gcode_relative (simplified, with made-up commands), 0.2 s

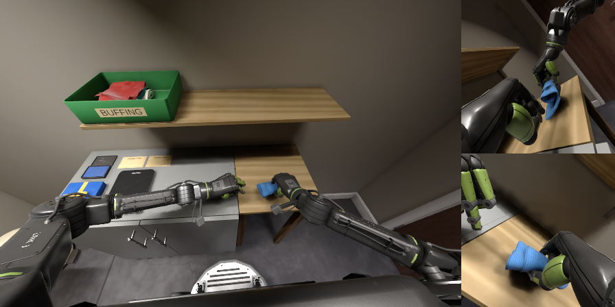R 406 -213 868, 29 10 -95, 95 9 30, 4, tips 16 31 124, 16 57 125, 7 45 63, -10 43 56, -22 42 51. L 394 -77 879, 16 -65 -74, -16 73 -67, 0, tips 21 -44 80, 18 -48 124, 6 -43 74, -10 -40 66, -22 -38 60. Base. Camera 101 -7 1442, 67 -5 -74, -8 -100 0

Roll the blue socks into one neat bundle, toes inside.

T1 G91 G1 X-8.2 Y0.0 Z-7.4 A-0.5 B4.0 C-0.1 S0.0
